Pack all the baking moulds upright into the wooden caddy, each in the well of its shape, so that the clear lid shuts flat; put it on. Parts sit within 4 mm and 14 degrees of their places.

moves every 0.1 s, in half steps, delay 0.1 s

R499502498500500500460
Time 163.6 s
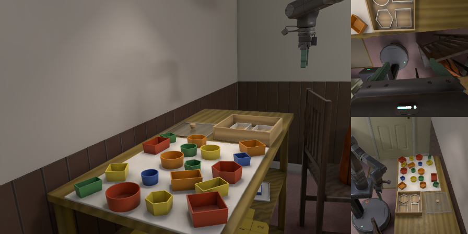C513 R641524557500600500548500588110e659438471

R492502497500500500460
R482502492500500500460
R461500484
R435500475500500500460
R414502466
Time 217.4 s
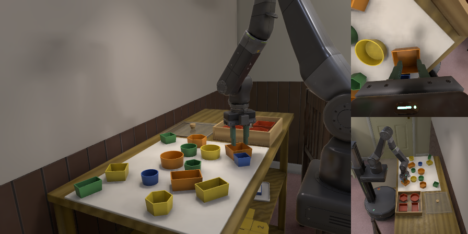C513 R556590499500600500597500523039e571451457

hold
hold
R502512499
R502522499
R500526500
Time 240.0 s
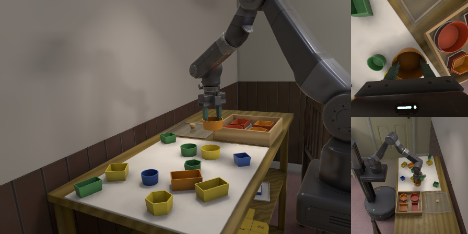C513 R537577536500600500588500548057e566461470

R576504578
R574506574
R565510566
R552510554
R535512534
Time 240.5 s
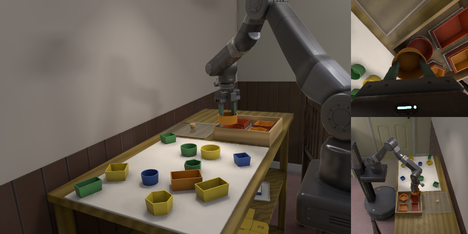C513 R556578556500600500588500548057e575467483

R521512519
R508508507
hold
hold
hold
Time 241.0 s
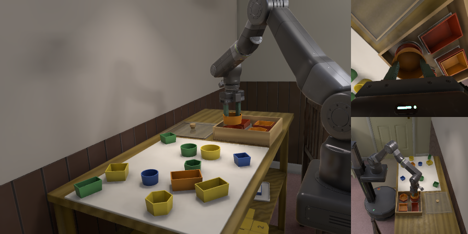C513 R562580562500600500588500548057e577470487

hold
hold
R498500496
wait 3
R501514497
R501528497
R499544498
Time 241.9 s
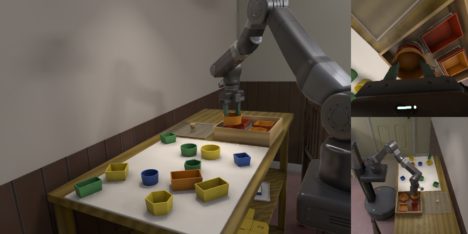C513 R561581562500600500588500548057e576470487

R499552498
R501550497
R501542497
R499530498
R499520498
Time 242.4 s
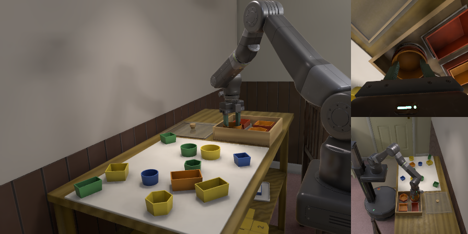C513 R561593561500600500588500548057e574476491

hold
hold
R501500497500500500497
hold
R500502500
R500502500
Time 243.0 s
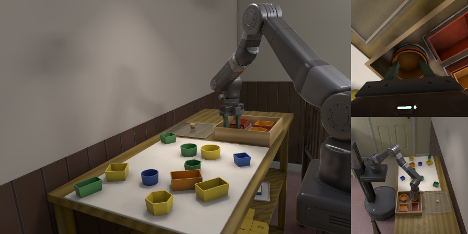C513 R561596561500600500588500548057e574477492

hold
hold
R501500497501500502493
hold
hold
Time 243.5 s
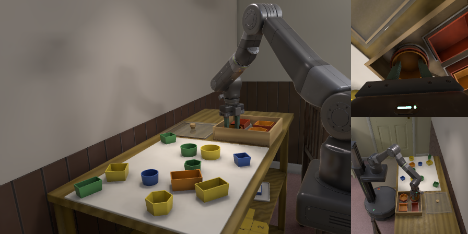C513 R561596561500600500588500548047e574477492

hold
R499488498
R499472498
R497454490
R491446478
R476452449500502500500
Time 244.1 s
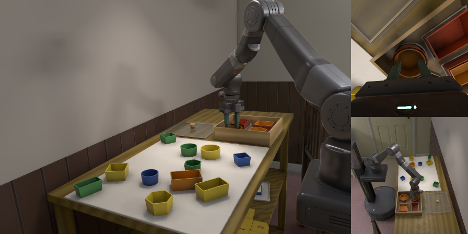C513 R561591561500600500588500548047e575474490

R462466421499506498510
R454480405499508498500
R449488400500510500500
R450494398500510500500
R450498398500510500500
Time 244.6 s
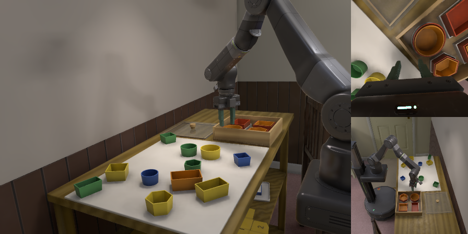C513 R552582544500600500590500544047e572462475

R450500398498510501500
R450500398498512501500
R448500399498512501500
R448502399500510500500
R450502398500510500500
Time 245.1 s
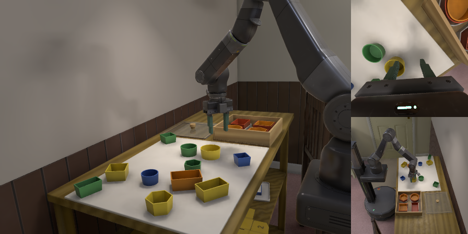C513 R537581514500600500594500533057e566454459

R450500398498510501500
R450502398498510501500
R450502398498510501500
R450502398500510500500
R449502400500512500500
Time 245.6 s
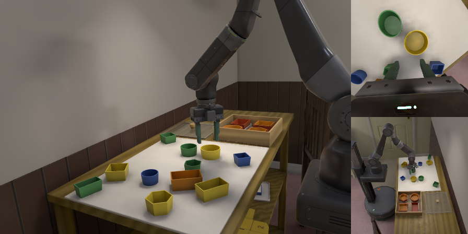C513 R525581489500600500597500525057e561451443

R449504400498512501500
R449506400499510503500
R449512400499510503500
R453518403498510501500
R460526417498510501500
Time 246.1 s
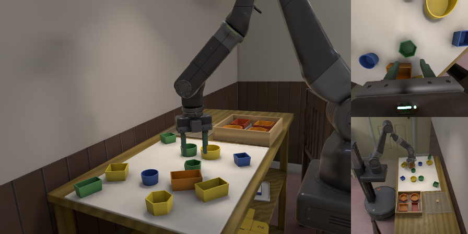C513 R509582459500600501599500514057e556450429

R468532438500510500500
R481532463500508500500
R492526484498506501500
R498514496
R500506500
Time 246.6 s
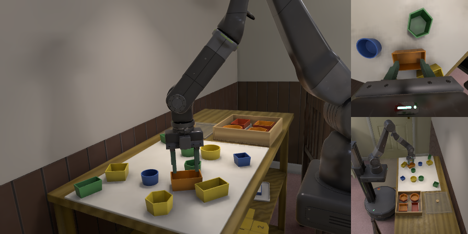C513 R502590445500600500600500506057e548454422

hold
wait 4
R501502502
hold
hold
hold
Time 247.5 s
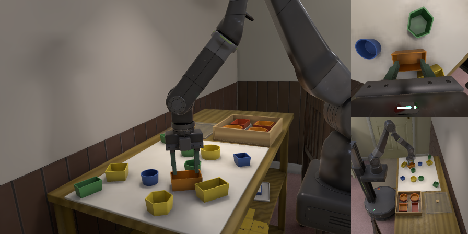C513 R502590445500600500600500505057e547454422

R502512499
R502522499
R502528499
R502528499
R502520499
R500512500500500500512
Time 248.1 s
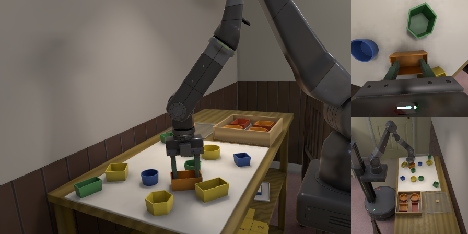C513 R502595445500600500600500505057e543457423

R501506502
hold
hold
hold
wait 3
R502488499
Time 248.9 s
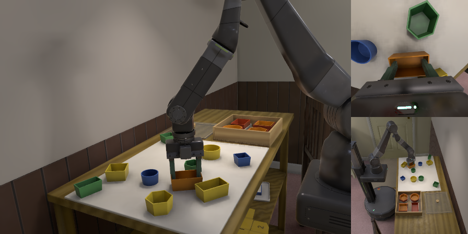C513 R502597445500600500600500505067e542458423

R502474499
R503450501
R504434507
R516434532500496500500
R532448558500490500500
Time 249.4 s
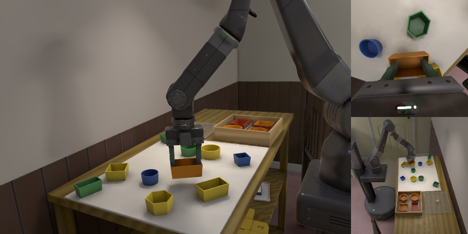C513 R503585446500600500600500506067e550453422

R543464579500486500500
R548476590500484500500
R551486595502482499500
R552494597502482499500
R553498599500482500500
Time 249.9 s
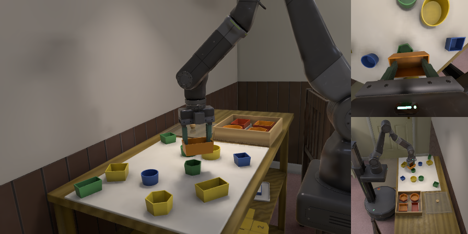C513 R515577469500600500598500520067e561448431

R553502599500482500500
R552502597502480499500
R552502597502480499500
R552502597502482499500
R554502596502482499500
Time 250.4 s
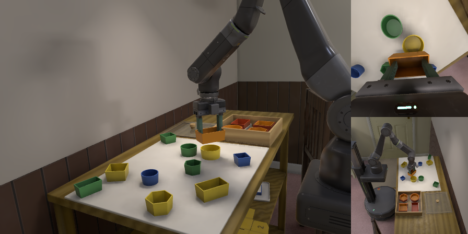C513 R529577495499600499593501537067e566449445

R552502597502482499500
R552502597502482499500
R552502597500482500500
R552500597500482500500
R552502597502482499500
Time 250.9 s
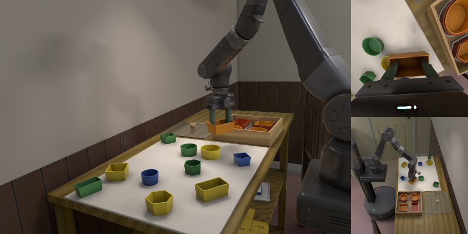C513 R543577522499600499585501552067e570453460

R552502597502482499500
R551502595502482499500
R551500595502482499500
R551500595500482500500
R552502597500482500500
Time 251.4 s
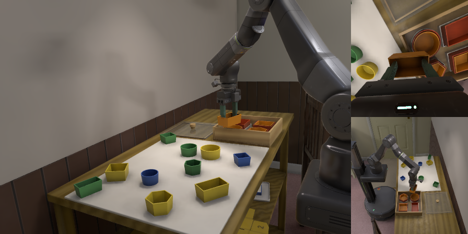C513 R556577548500600500575500566067e575461475

R552502597502482499500
R553502594502482499500
R553504594500482500500
R549506592501482502500
R543510579503482501500
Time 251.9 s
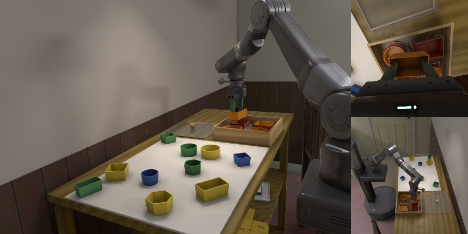C513 R570577574500600499563501578067e581474492

R535510563502482499500
R524512542502486499500
R514512522502492499500
R505508506
R500502500
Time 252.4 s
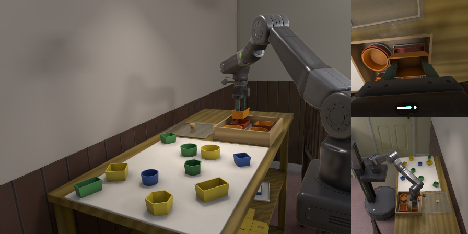C513 R577580587500600500553500585067e584486502

hold
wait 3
R498498496
hold
hold
R501500497
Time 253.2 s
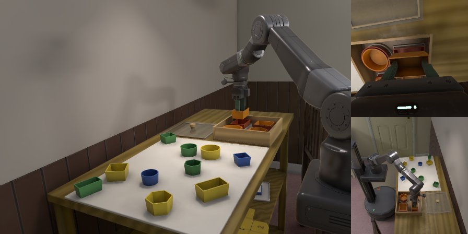C513 R577580587500600500553500585067e584486502

hold
R501502497
R501514497500498500500
R499528498
R499542498
R501550497
R501550497
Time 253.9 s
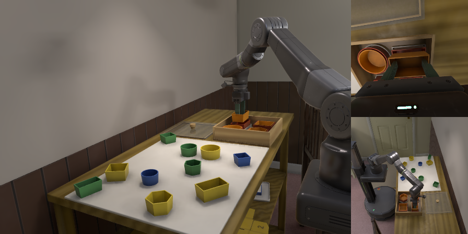C513 R577585587500600500552500585067e583488503

R501540497
R499530498
R499518498
R499508498
hold
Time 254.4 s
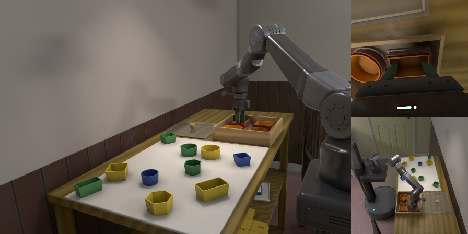C513 R577595587500600500552500585067e583493506

hold
R501500497500498500490
R501502497
hold
hold
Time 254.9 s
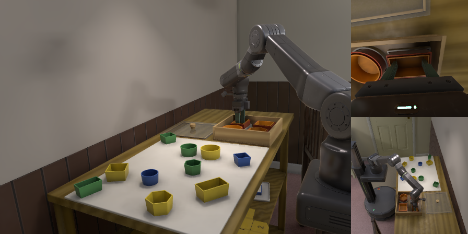C513 R577596587500600500551500586067e583493506

hold
hold
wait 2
R501488497
R501474497
R498456492
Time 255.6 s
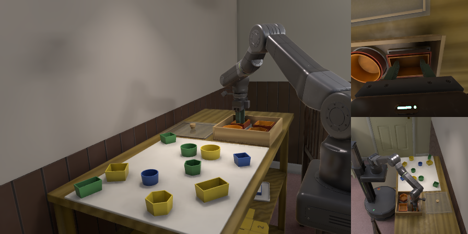C513 R577594587500600500551500586057e583493506

R492446484
R476452458
R463466431500500500479
R452478415
R448486407
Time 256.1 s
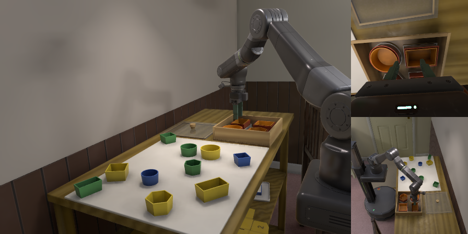C513 R571583576500600500551500586057e581481498

R447492406
R447496406
R447498406
R446500404
R449500405
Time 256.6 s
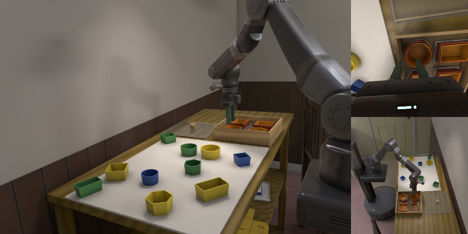C513 R557581552500600500552500586036e575467482

R449500405
R447502406
R447502406
R447504406
R447508406
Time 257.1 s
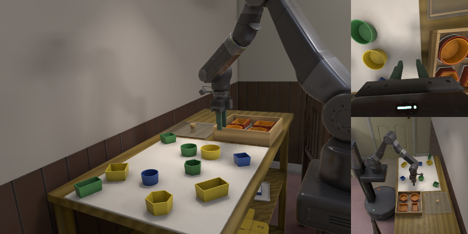C513 R542581526500600500552500586036e569458468

R448514407
R451520413
R459528429
R470532446
R484530468
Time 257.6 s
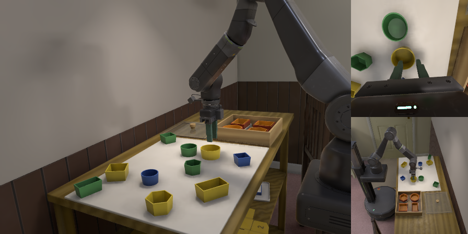C513 R530587504501600500551500586036e561456456

R494524485
R498514496
hold
R500502500
hold
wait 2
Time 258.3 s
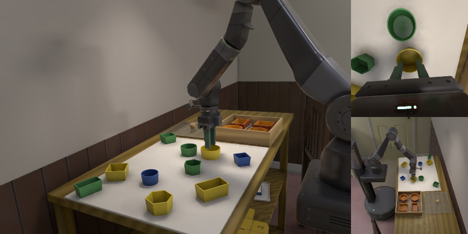C513 R528591501500600500551500586036e558458456

R502502499
R503502501
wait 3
R500512500
R499524498
R499530498
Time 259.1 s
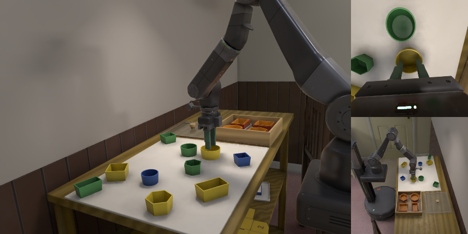C513 R528592502500600500551500586036e557458456

R499528498
R500520500
R500512500501500502511
hold
hold
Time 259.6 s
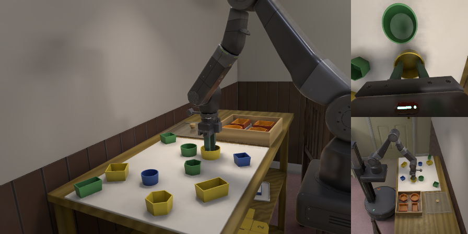C513 R528597502500600500551500586036e554461459

hold
hold
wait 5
R502488499
R502472499
R503448501
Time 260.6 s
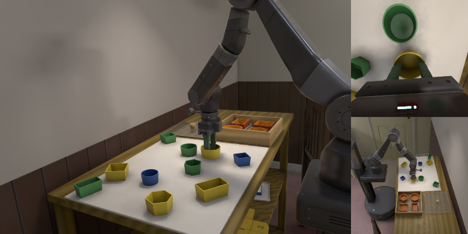C513 R528595502500600500551500586046e555461458

R505432509
R519432533
R535446560
R547464584
R553478594
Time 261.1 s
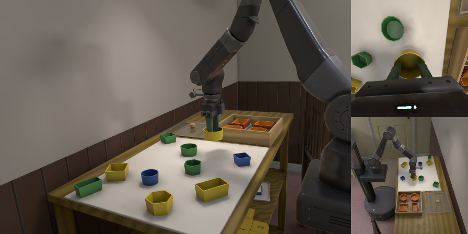C513 R533580511499600500551500586046e564454456

R556490597
R556496597
R556500597
R555502598
R555506598
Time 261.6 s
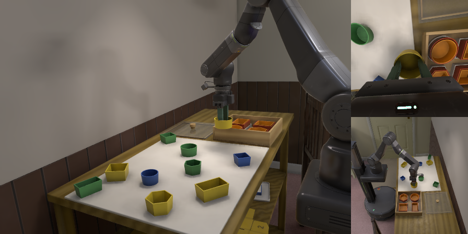C513 R548577537499600500551501586046e571458469

R555508593
R549510583
R539510568
R525512544
R515514524
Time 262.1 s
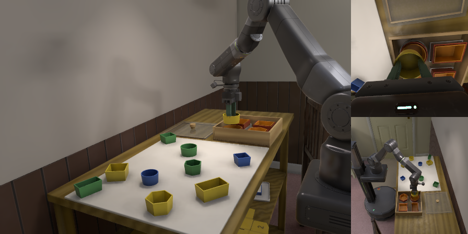C513 R560579559499600500551501586046e576468484

hold
R503502501
hold
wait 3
R498500496
hold
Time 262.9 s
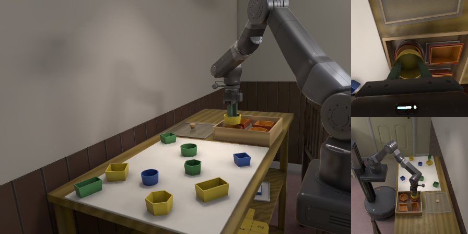C513 R562581562500600500551500586046e577470487

hold
hold
R499512498
R499526498
R499542498
R501548497
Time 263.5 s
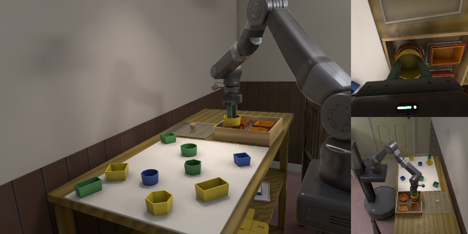C513 R561583561500600500551500586046e576471488

R501546497
R499538498
R499528498
R499518498
R502510499
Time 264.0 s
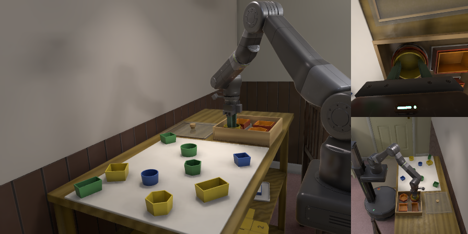C513 R561594561500600500551500586046e574476491

hold
hold
R499500498500500500497
hold
hold
R501502497
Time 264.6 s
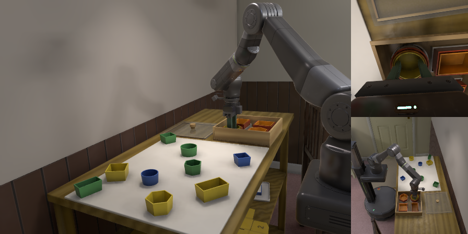C513 R561595561500600500551500586046e574477492

R501502497500500500493
hold
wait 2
R502488499
R501472497
R498456492
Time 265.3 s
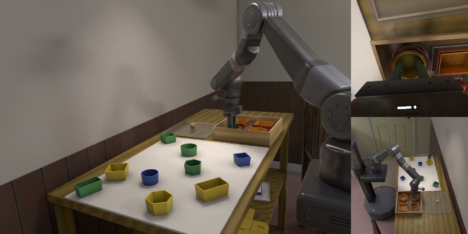C513 R561595561500600500551500586036e574477492

R494448479
R485454449500504500500
R476468418500508500511
R470480401500510500500
R467488396500512500500
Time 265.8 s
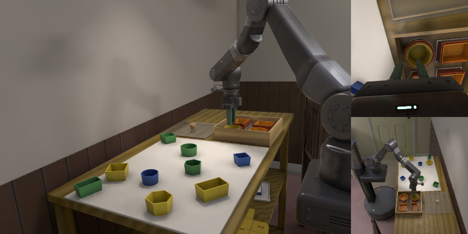C513 R558583551500600500554500584036e575466482

R468494393500512500500
R468498393500514500500
R468500393500514500500
R468500393498512501500
R468500393498512501500
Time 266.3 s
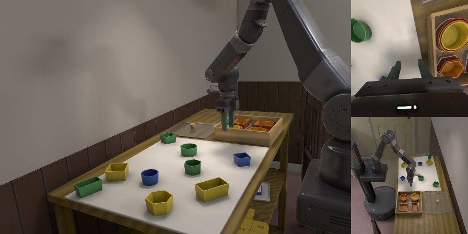C513 R550581526500600501563499578047e572455464

R468502393498514501500
R468502393500514500500
R469502395500512500500
R467502396498512501500
R466502394498514501500
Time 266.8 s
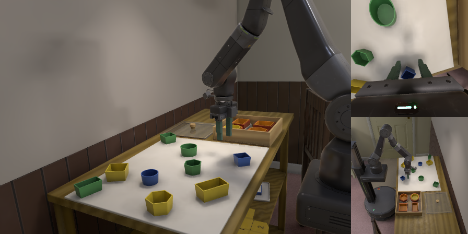C513 R540581495500600501572499569047e569448448

R468502393498514501500
R468500393498512501500
R469502395497512499500
R466502394500512500500
R466504394500514500500
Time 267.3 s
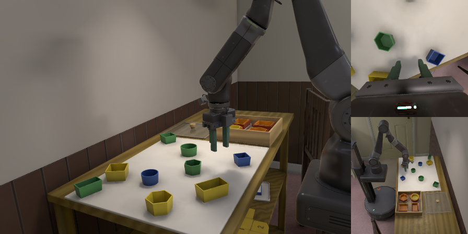C513 R532581466500600500580500560047e567445432

R466508394498514501500
R468514397498512501500
R470520401498512501500
R472528415498512501500
R478534435498512501500
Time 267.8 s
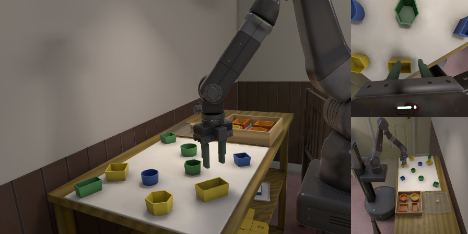C513 R524583441500600501586499550047e563445418

R487532462498510501500
R494526485498508501500
R498516496
hold
hold
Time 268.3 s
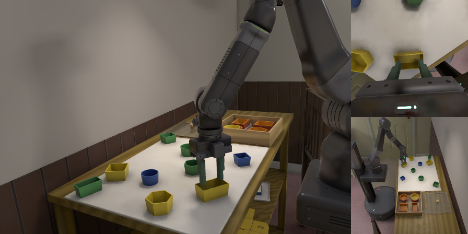C513 R520590429500600500591500542047e556449413

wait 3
R501502502
hold
R501502502
hold
hold
R502514499
R502524499
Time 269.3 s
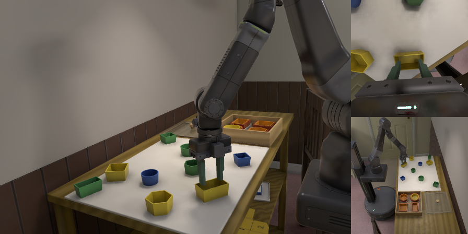C513 R520591429500600500591500542047e556449413

R502530499
R503528501
R503520501
R500512500500500500512
R500506500
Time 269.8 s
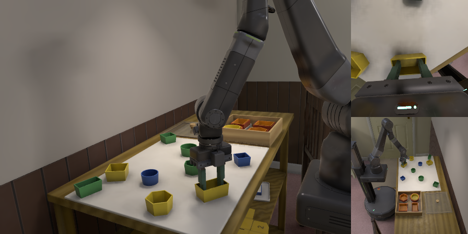C513 R520597429500600500591500542047e550452413

R500504500
hold
hold
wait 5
R502488499
R503472501
